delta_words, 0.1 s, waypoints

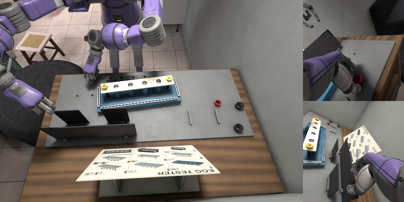R -394 563 293, 0 100 0, 88 0 -48, 38, tips 15 20 124, 24 73 126, 6 74 125, -10 40 66. L -311 746 577, 0 100 0, 45 -1 89, 42, tips 15 -19 125, 24 -75 126, 7 -75 126, -10 -40 66. Base. Camera 797, 1 87 49, 100 -1 0

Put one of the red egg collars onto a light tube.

R right 0 tipaway 0 open 1t499500501i500501500m500501500r500500500 L down 18 cw 1t500500500m500500500r500500500 B500500500
